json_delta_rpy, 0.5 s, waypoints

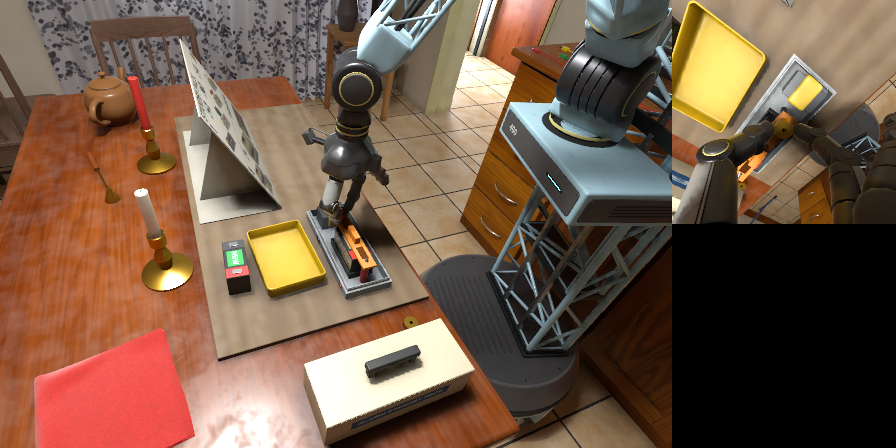R 585 115 107, 0 0 -100, -61 -79 0, 23, tips 0 -24 176, 30 125 157, 0 22 179, -30 125 157. Camera 681 741 648, -10 -72 -68, -100 7 7

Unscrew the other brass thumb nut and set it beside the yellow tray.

{"arm": {"position": {"x": 0.2, "y": -0.2, "z": -0.9}, "rotation": {"roll": -0.5, "pitch": 0.2, "yaw": 34.5}, "grip": 0.04, "thumb": {"thumb_x": 0.0, "thumb_y": 13.8, "thumb_z": -5.5}, "index": {"index_x": 0.0, "index_y": -12.7, "index_z": 10.1}, "middle": {"middle_x": 0.0, "middle_y": -21.2, "middle_z": -9.0}, "ring": {"ring_x": 0.0, "ring_y": -13.3, "ring_z": 10.6}}}
